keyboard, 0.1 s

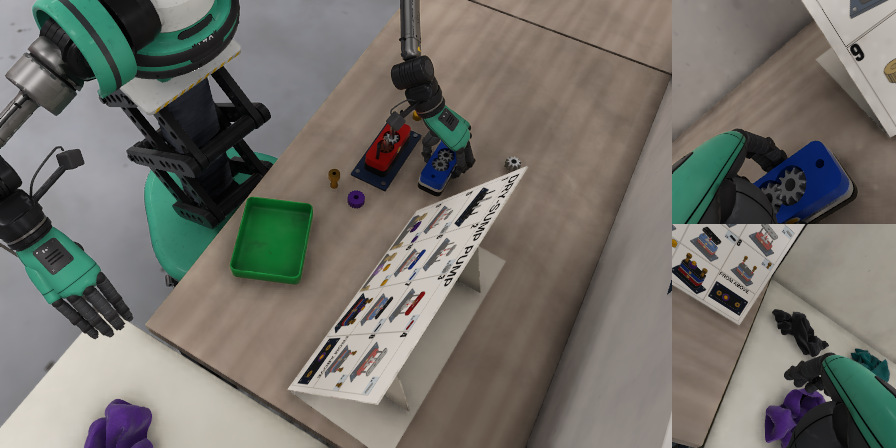R -345 789 351, 0 100 0, 74 0 -67, 96, tips 15 -12 123, 21 106 124, 4 106 125, -13 107 122, -28 104 102. L 235 970 730, 0 100 0, -86 0 50, 48, tips 15 -15 125, 24 -78 125, 7 -78 125, -10 -43 56, -22 -42 51. Base. Camera 997, 1 86 51, 100 -1 0

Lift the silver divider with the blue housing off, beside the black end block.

L> f2 x15
